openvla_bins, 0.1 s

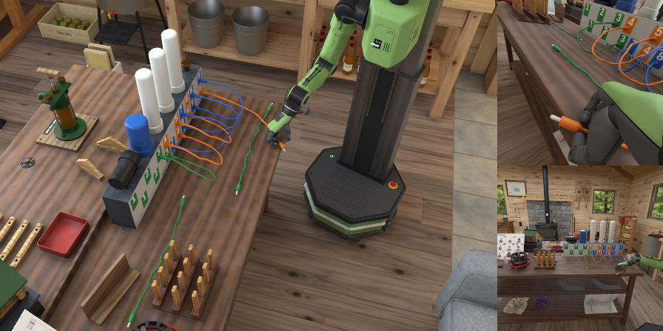R 130 -87 2100, 10 83 54, -93 27 -23, 9, tips 17 29 106, 18 64 107, 7 43 74, -10 40 66. Base. Camera 2345, 0 -65 -76

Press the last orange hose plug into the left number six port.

128 128 128 128 128 128 26 128 128 128 128 128 128 128 128 128 128 128 128 128 128 128
